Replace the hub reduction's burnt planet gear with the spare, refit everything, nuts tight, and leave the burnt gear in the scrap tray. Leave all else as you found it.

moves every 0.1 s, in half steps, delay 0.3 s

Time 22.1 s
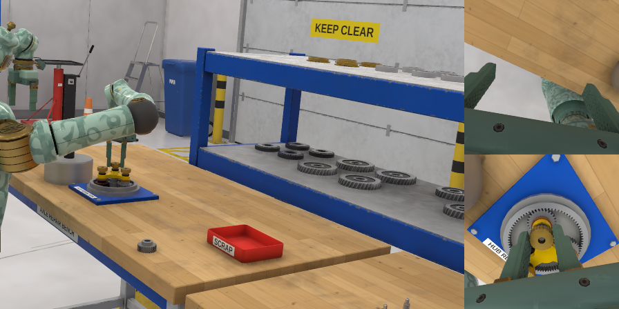C511 R418615749500600500592500539028e443563682 L328587818500600500577500436110e261554797

R500496498500382500500
R500496498500382500500
R500496498500384500500
R500494498500382500500
R500494500500408500500
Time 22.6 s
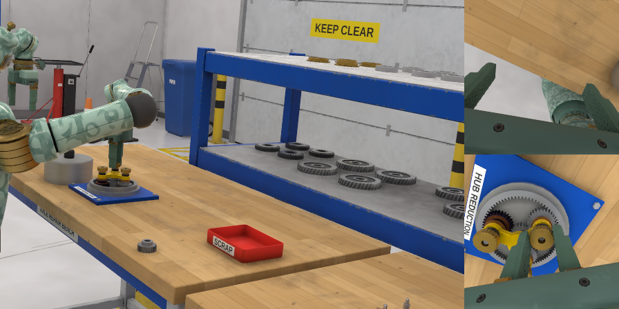C511 R418615749500600500493501600028e442560681 L328587818500600500577500436110e261555797

R500496500500456500500
hold
hold
R500496500500500500510
hold
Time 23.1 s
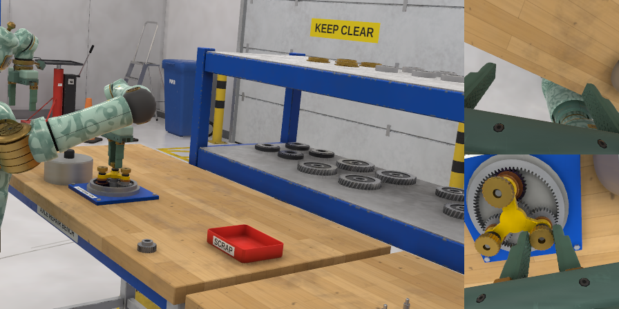C511 R418615749501600500435501576028e442558681 L328587818500600500577500436110e261554797

hold
R500498498
R500498498500510500500
R498498498500550500500
R496500498500594500500
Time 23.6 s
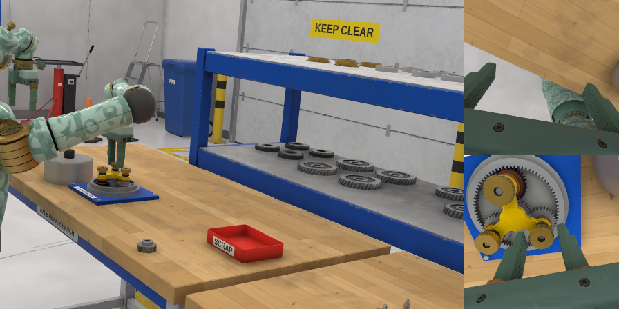C511 R418615749501600500435501576038e441558681 L328587818500600500577500436110e261555797

R498500498500614500500
R500500498500618500500e508522501
R500500500500616500500
R500500500500618500500
R498498498500618500500
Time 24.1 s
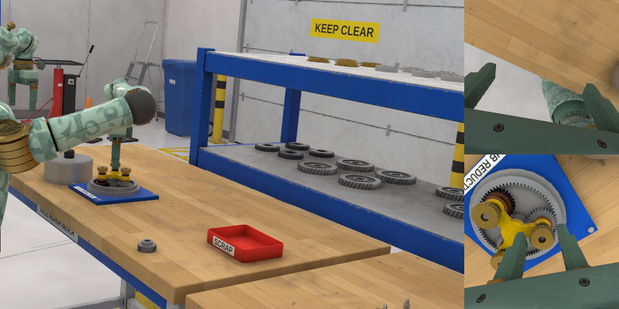C511 R418615749500600499500501600038e443560681 L328587818500600500577500436110e261555797

R498498498500616500500
R500500498500618500500
R500500500500618500500
R498500500500618500500
R498498498498618500500
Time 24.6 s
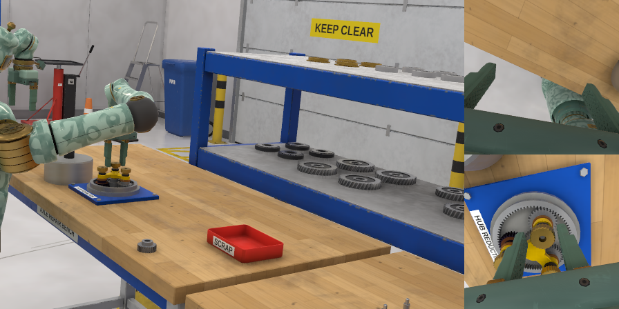C511 R418615749500600500590500544038e444565682 L328587818500600500577500436110e261555797

R500498498498616500500
R500500500500616500500
R498500500500616500500
R498500498498616500500
R498498498498616500500
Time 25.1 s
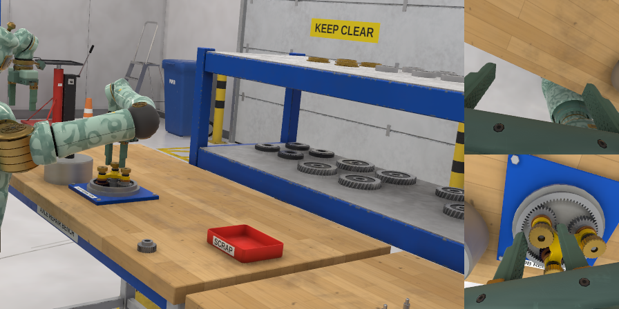C511 R418615749499600500571501429038e445569682 L328587818500600500577500436110e261555797

R500498500498616498500
R500500500498618498500
R498500498500618500500e501530506
R498500498500616500500
R500500498498608500461
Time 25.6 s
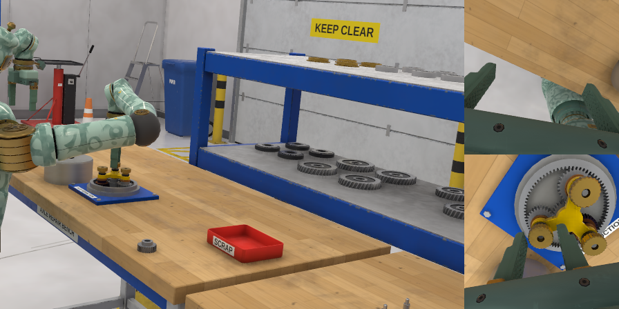C511 R418615749500600500478500402038e445574684 L328587818500600500577500436110e261555797

R500500500500568500500
R500498500500522500500
hold
R498498498500490500500
R498498498500450500500
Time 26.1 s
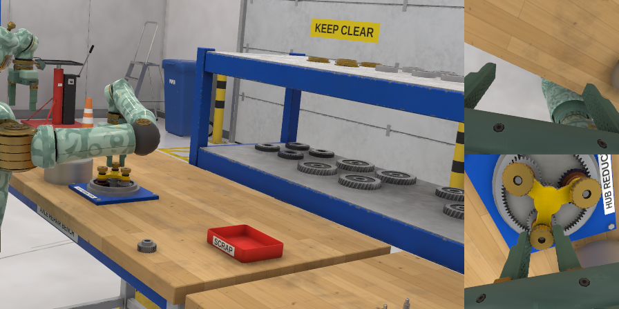C511 R418615749500600500411500454028e445579685 L328587818500600500577500436110e261555797

R498498498500406500500
R498498498500386500500
R498498498502382500500
R496498498502382500500
R496498498500382500500
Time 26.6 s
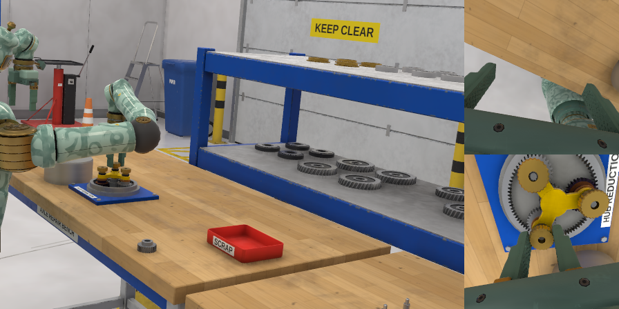C511 R418615749500600500443500418028e445575684 L328587818500600500577500436110e261554797

R496498498500380500500
R496498498502382500500
R496496498500382500500
R498496498500382500500
R498496498500380502500
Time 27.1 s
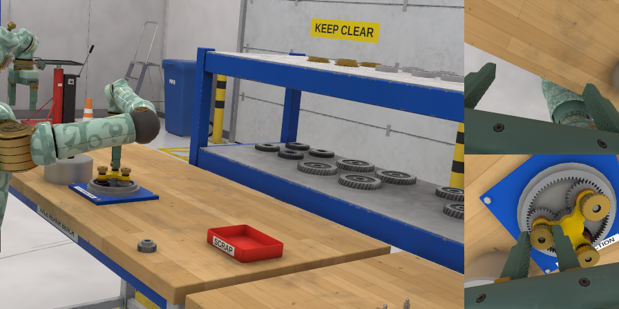C511 R418615749500600500559500419028e445569682 L328587818500600500577500436110e261554797

R498496498500382502500
R498496498502384500500
R498496498502382500500
R498496498500382502500
R498496498500384500500
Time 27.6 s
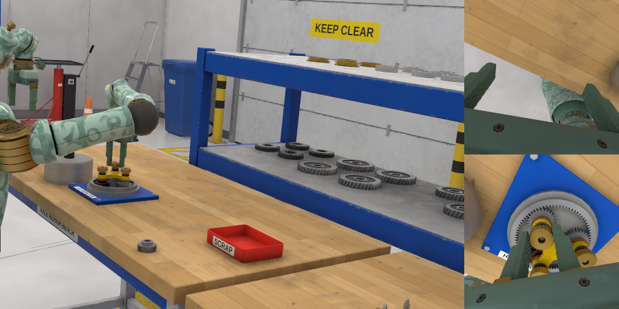C511 R418615749500600500600500507028e443564682 L328587818500600500577500436110e261554797

R498496498500384500500
R498496498500384500500
R498496498500382500500
R498496498500384500500
R498496498500384500500
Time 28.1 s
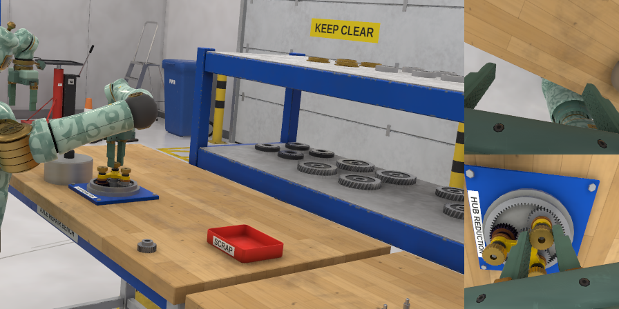C511 R418615749500600500526500597028e442560681 L328587818500600500577500436110e261554797

R498496498500392500500
R498496498500432500500
R498496498500476500500
hold
hold
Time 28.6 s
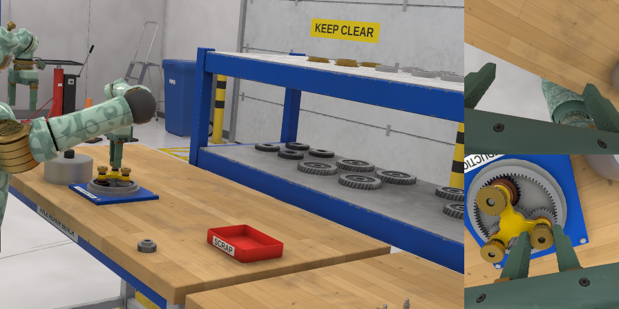C511 R418615749500600500436501577028e441557681 L328587818500600500577500436110e261554797

R498496498500500500510
hold
hold
R500500500
R500500500500528500500
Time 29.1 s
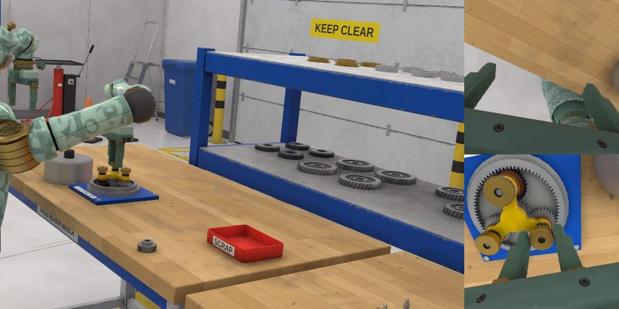C511 R418614748500600500435501576038e441557681 L328587818500600500577500436110e261554797

R500500500500574500500
R500498500500606500500e506518503
R500498498500616500500
R500500498500616500500
R498500498500618500500
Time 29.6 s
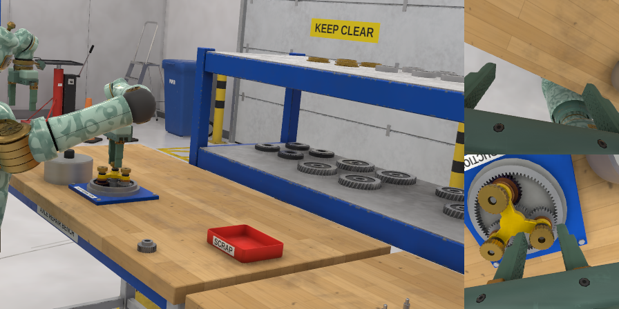C511 R418614749500600500467500594038e442559681 L328587818500600500577500436110e261555797

R498500498500618500500
R500498500500618500500
R500498500500616500500
R498500498500616500500
R498500498500616500500
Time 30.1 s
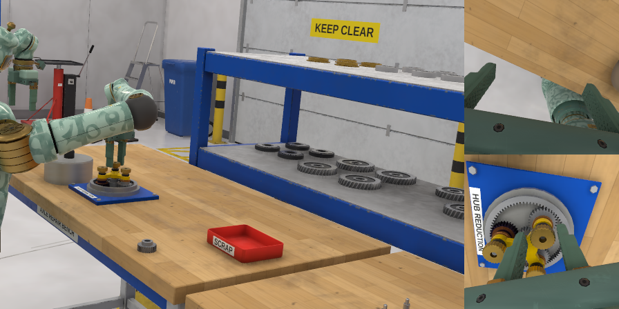C511 R418614749500600500571500570038e443563681 L328587818500600500577500436110e261555797

R500500498500616500500
R500500500498616500500
R500498500498616500500
R498498500500618500500
R498498498500618500500
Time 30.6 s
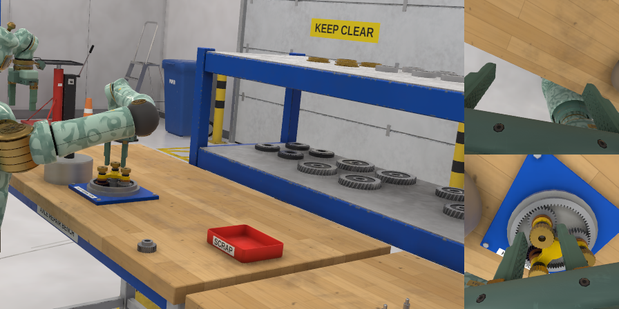C511 R418614749500600500594501467038e444567682 L328587818500600500577500436110e261555797

R500500498498616500500
R500500500498616500500
R498500500498616500500e501526506
R498500498498618500500
R500500498500590498462
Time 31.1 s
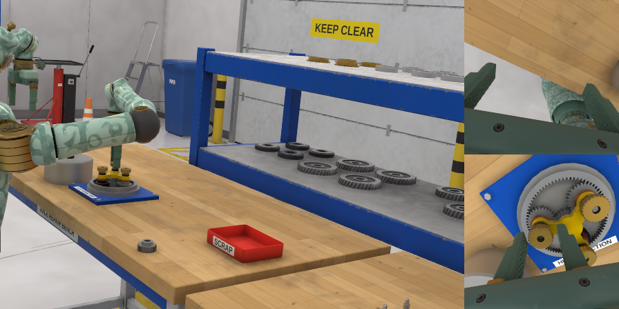C511 R418614749500600500500500400038e445572683 L328587818500600500577500436110e261555797

R500498498500542498500
R498498498
hold
R498498498500472500500
R498498498500426502500
